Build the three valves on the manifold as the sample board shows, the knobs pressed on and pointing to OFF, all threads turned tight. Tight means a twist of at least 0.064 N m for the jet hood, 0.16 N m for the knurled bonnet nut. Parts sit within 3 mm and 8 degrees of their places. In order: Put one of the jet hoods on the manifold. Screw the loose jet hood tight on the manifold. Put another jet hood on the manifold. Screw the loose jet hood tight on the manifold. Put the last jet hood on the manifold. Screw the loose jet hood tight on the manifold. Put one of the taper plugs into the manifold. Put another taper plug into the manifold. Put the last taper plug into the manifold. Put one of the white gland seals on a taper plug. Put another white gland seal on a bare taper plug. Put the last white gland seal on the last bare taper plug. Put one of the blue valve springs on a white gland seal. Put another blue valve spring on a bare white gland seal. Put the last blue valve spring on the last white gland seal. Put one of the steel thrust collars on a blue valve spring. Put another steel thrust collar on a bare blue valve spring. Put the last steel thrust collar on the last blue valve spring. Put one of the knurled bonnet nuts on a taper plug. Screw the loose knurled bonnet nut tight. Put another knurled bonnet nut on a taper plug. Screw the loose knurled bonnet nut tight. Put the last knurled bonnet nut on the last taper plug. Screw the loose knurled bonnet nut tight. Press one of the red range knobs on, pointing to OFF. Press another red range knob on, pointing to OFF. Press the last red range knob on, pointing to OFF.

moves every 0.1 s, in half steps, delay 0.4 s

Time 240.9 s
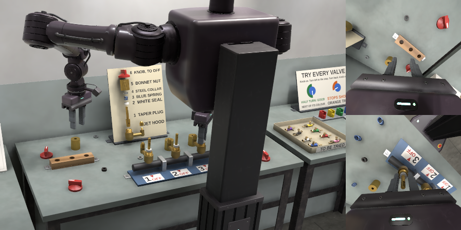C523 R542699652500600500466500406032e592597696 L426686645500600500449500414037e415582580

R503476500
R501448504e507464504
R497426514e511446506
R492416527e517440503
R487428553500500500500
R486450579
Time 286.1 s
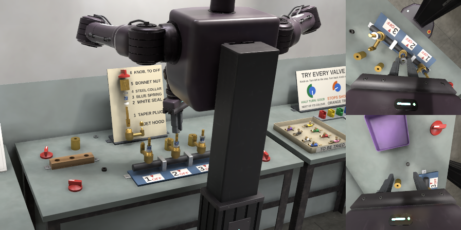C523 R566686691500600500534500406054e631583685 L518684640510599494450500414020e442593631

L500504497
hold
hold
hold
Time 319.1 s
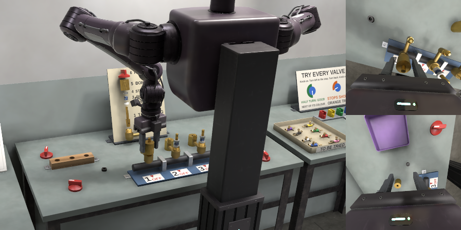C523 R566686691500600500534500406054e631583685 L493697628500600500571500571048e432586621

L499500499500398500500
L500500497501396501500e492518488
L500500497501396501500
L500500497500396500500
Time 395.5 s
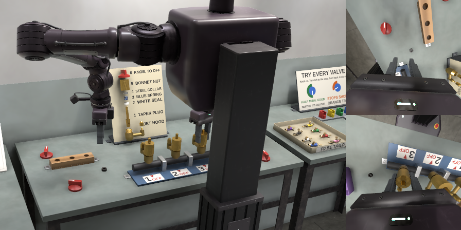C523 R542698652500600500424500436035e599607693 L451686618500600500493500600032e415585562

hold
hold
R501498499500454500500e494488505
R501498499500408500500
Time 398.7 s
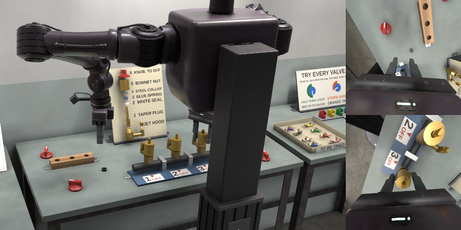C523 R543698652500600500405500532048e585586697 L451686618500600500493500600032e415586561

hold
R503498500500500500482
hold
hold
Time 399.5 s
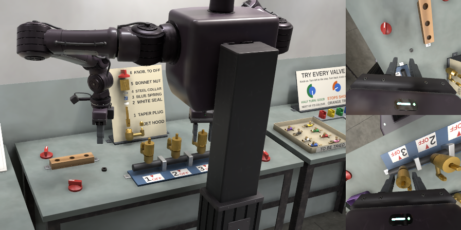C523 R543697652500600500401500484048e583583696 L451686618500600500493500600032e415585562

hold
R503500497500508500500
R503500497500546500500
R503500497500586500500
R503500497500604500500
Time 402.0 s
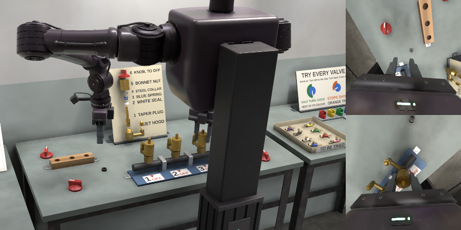C523 R543698652500600500590500457035e597603694 L451686618500600500493500600032e415585562

R502498496500610503500e499492501
R502498496500608503500
R502498496501608501500
R500498497500608500500e507516496
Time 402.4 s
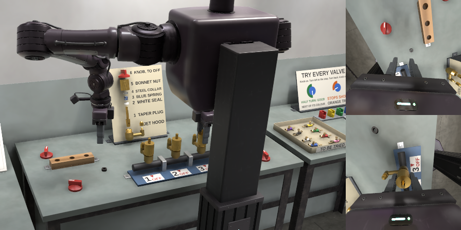C523 R543698652500600500530500404035e598604694 L451686618500600500493500600032e415585562

R500498497500602500513
R500498497501564501500
hold
R501496499500502500500
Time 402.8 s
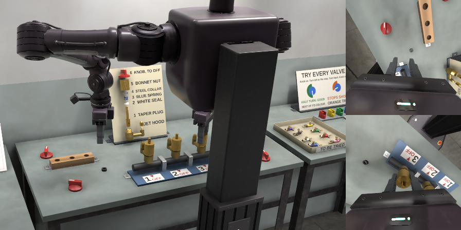C523 R543698652500600500450500413035e599605694 L451686618500600500493500600032e415585562

R503498500
hold
hold
hold
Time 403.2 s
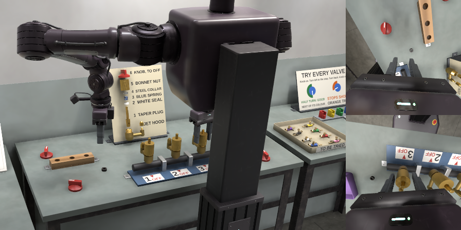C523 R543697652500600500421500439048e600607693 L451686618500600500493500600032e415585562

hold
R501500499500454500500e494488505
R501500499500408500500
R501498499500394500500
R503498497500392500500e490480507
R501500499500392500500
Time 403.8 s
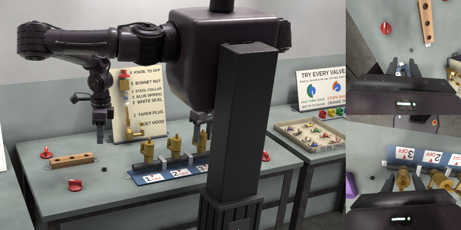C523 R543697652500600500421500439048e600607693 L451686618500600500493500600032e415585562

R501500499500392500500
R503498500500392500500e489478505
R503498500501390501500
R503500500501390501500
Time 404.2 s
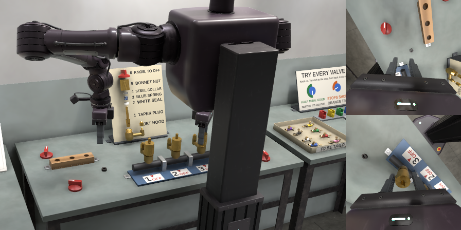C523 R543697652500600500484500401048e597603694 L451686618500600500493500600032e415585562

R503500497500392500500e481474504
R501500499500392500500
R503500500500392500500
R503500500501392499500
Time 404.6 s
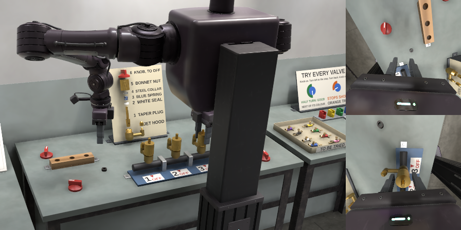C523 R543697652500600500562500422048e595599695 L451686618500600500493500600032e415585562

R501498499500392500500
R503498497500392500500e480472502
R504498499500392500500
R501500499500390500500
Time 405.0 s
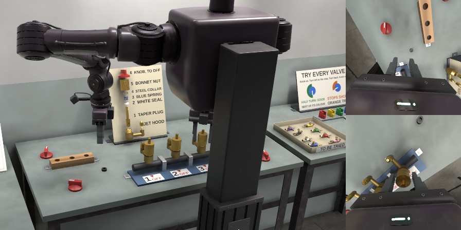C523 R543698652500600500600500493048e591594696 L451686618500600500493500600032e415585562

R501500499500390500500e490488501
R503500500500392500500e497494500
R503498500500392500500e499494501
R501498499500392500500e504504502
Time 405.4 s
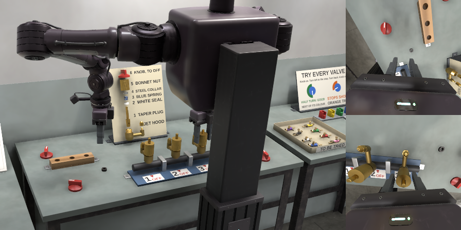C523 R543698652500600500573500568048e587589697 L451686618500600500493500600032e415585562

R501500499500392500500
R503500500500392500500e507504502
R501500499500390500500
R503500497500390500500e503502500
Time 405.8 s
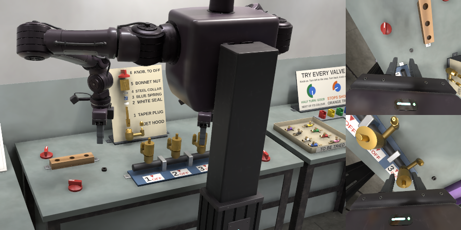C523 R543698652500600500499500600048e585587697 L451686618500600500493500600032e415585562

R503498500500392500500
R503500500500392500500
R501500499500400500500
R503500497500436500500
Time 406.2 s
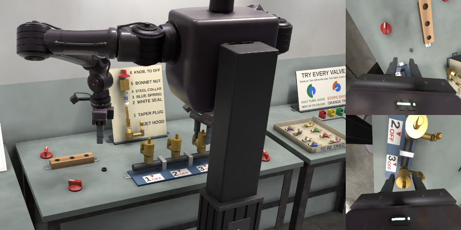C523 R543698652500600500426500567048e585587697 L451686618500600500493500600032e415585562

hold
hold
R503498500500500500482
hold
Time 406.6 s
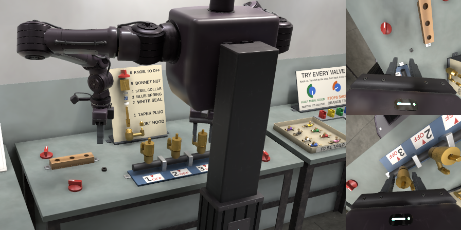C523 R543698652500600500400500494048e583584696 L451686618500600500493500600032e415585562

hold
hold
hold
hold
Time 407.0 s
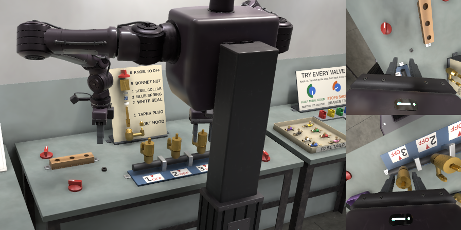C523 R543698652500600500401500483048e582583696 L451686618500600500493500600032e415585562

R501500499500508500500
R501500499500546500500
R501500499500588500500
R501500499499606501500
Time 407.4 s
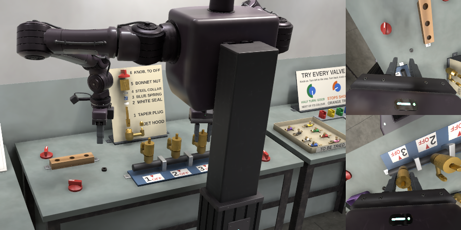C523 R543698652500600500401500483035e582583696 L451686618500600500493500600032e415585562

R503500497499608501500
R504500499500608500500
R504500499500608500500
R504500499501608501500
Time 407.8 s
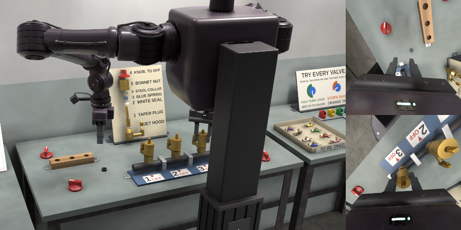C523 R542698652500600500407500538035e586588697 L451686618500600500493500600032e415585562

R504498499501610501500
R503498497501608501500e516520499
R504498496501608501500
R504498496501610501500
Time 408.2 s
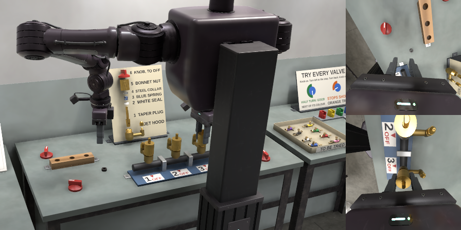C523 R542698652500600500455500589035e590592696 L451686618500600500493500600032e415585562

R504498496501608501500
R504498496501608501500e513518496
R504498496500610500500
R503498494500608500500
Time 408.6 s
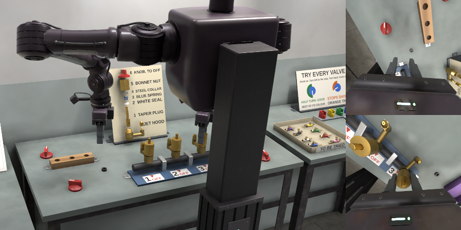C523 R542698652500600500535500594035e593597696 L451686618500600500493500600032e415585562

R503498494500608500500e509514497
R503498494500608500500e499500501
R503498494500608500500e497494503
R503498494499608501500
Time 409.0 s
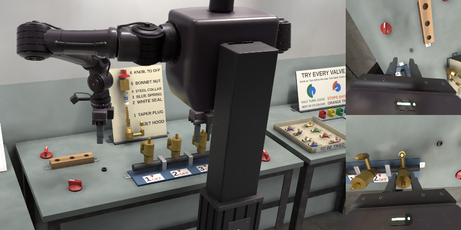C523 R543698652500600500593500537035e597602695 L451686618500600500493500600032e415585562

R502498496499610501500e501500499
R502498496500610500500e493492504
R500498494501608501500
R500498494501608501500e499500501
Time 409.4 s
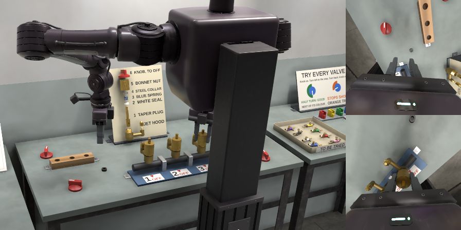C523 R543698652500600500590500457035e597603694 L451686618500600500493500600032e415585562

R502498496500610503500e497492500
R500498497500608503500
R500498497501608501500
R500498497501610501500e507514496
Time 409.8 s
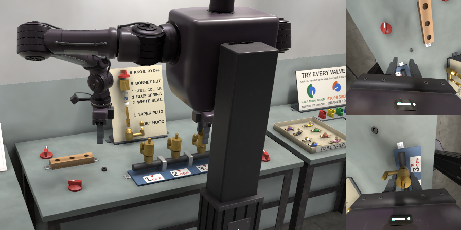C523 R543698652500600500520500402035e597604694 L451686618500600500493500600032e415585562

R500498497501602501513
R500496497500562500500
R501496499500522500500
hold
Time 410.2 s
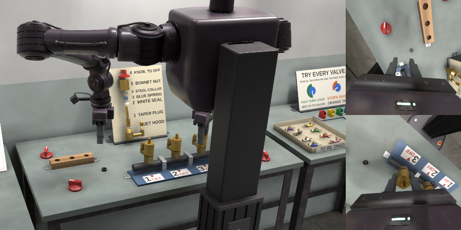C523 R543698652500600500450500414035e599605694 L451686618500600500493500600032e415585562

R501498499
hold
hold
hold
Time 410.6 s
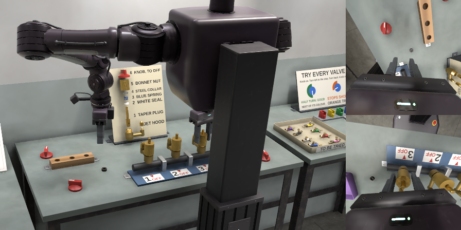C523 R543698652500600500421500439048e600607693 L451686618500600500493500600032e415585562

hold
R503500500501454501500
R503500500501408501500e494484505
R501498499500392500500
R503498497500392500500
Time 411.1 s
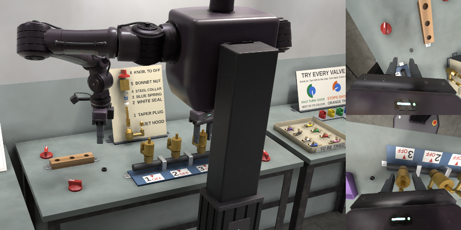C523 R543698652500600500421500439048e599607693 L451686618500600500493500600032e415585562

R501500499500392500500e490480507
R501500499500390500500
R501498499500392500500
R503498497500392500500e486478505
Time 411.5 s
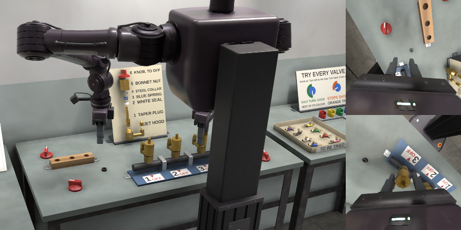C523 R543698652500600500474500403048e598605694 L451686618500600500493500600032e415585562

R504500499501390499500
R501500499501392501500
R501500499500392500500e486476505
R503500500500392500500
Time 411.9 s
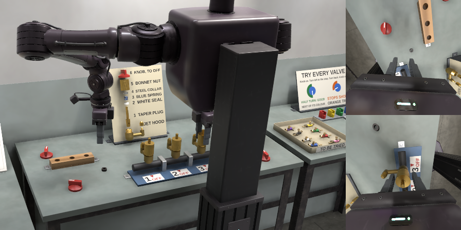C523 R543698652500600500562500422048e595599695 L451686618500600500493500600032e415585562

R501498501500392500500
R503498500500392500500e484474504
R503500497500390500500
R501500499500392500500
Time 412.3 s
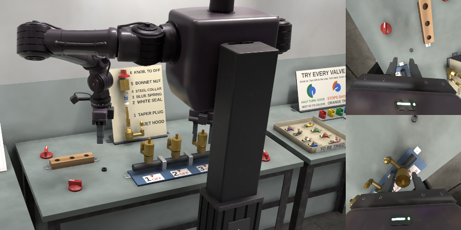C523 R543698652500600500598500482048e592596696 L451686618500600500493500600032e415585562

R501498499501392501500e479470501
R501500499501392501500e490486501
R503500500500392500500e500496500
R504500499500392500500e506502500
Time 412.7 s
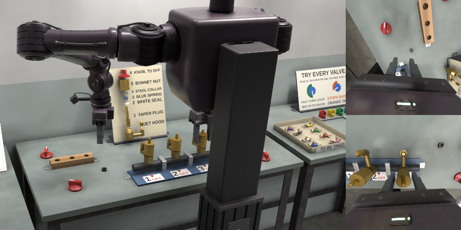C523 R543698652500600500580500560048e588591697 L451686618500600500493500600032e415585562

R503498500500390500500e504502499
R501500499500390500500
R501500499500392500500e501500501
R501498499500392500500
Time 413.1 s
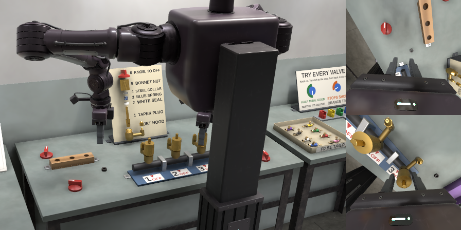C523 R543698652500600500510500599048e586588697 L451686618500600500493500600032e415585562

R504498499500392500500e503504500
R504500499500390500500 Le499502501
R504500499500392500500
R500498500501400501500e486482500
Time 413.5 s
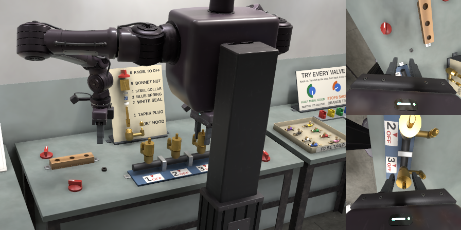C523 R543698652500600500434500575048e586587697 L451686618500600500493500600032e415585562

R501502499500436500500
hold
hold
R504498499500500500482
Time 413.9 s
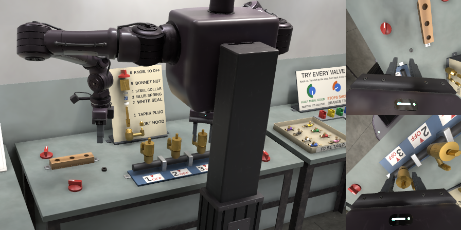C523 R543698652500600500400500502048e584585696 L451686618500600500493500600032e415585562

hold
hold
hold
hold
hold
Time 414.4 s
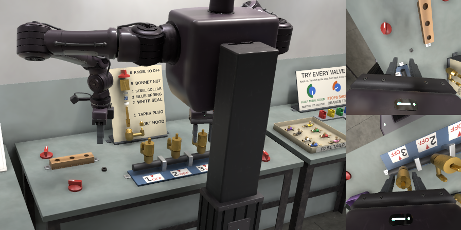C523 R543698652500600500401500483048e583584696 L451686618500600500493500600032e415585562

R501500499500508500500
R501500499500546500500
R501500499501588501500
R503500500500606500500
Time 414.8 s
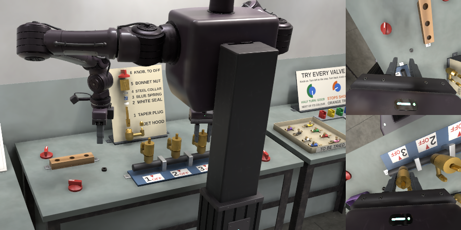C523 R543698652500600500401500483035e583584696 L451686618500600500493500600032e415585562

R503500500500608500500
R504500499500608500500
R504500499500608500500
R504500499500610500500
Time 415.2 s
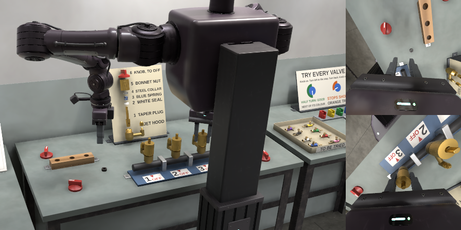C523 R542698652500600500404500528035e585587697 L451686618500600500493500600032e415585562

R504500499500610500500e518520499
R506500497500608500500
R506498497500608500500
R504498496500608500500
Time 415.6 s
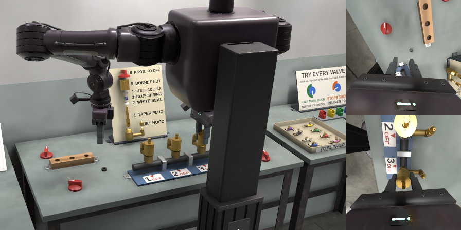C523 R542698652500600500455500589035e590593696 L451686618500600500493500600032e415585562

R504498496501608501500e513518496
R504498496501608501500
R504498496500608500500
R503498494500608500500
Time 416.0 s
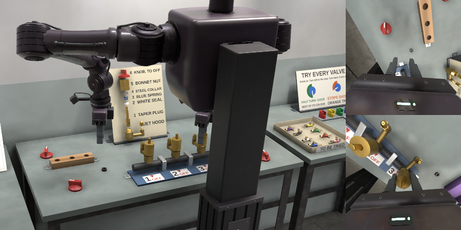C523 R542698652500600500535500593035e594598696 L451686618500600500493500600032e415585562

R503498494500610500500e506514497
R503498494499610501500e500498500
R503498494499608501500e499492501
R502498493499606501500
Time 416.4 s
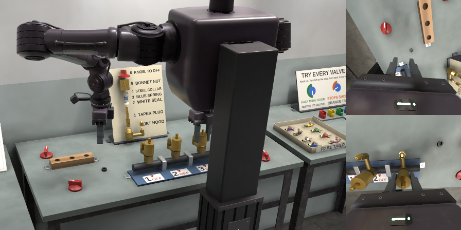C523 R542698653500600500593500537035e597602694 L451686618500600500493500600032e415585562

R502498493499608501500e501502499
R500498494499610501500e496494501
R500498494500608503500
R500498494501608501500e499500501
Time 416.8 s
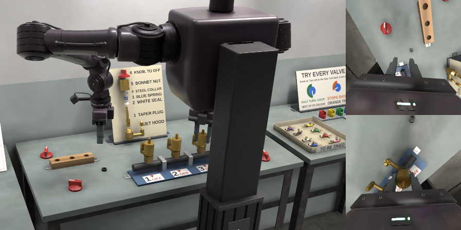C523 R543698653500600500590500457035e598603694 L451686618500600500493500600032e415585562

R500498494501608501500e494494503
R499498496500608503500
R500498497500610503500e511512495
R500498497501610501500
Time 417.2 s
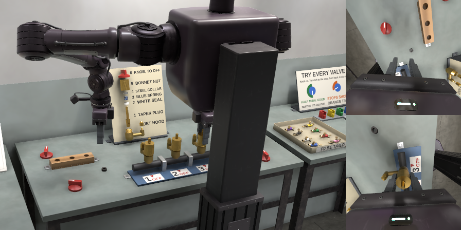C523 R543698652500600500530500404035e598604694 L451686618500600500493500600032e415585562

R500498497501602501513
R500498497501564501500
hold
R501496499500502500500
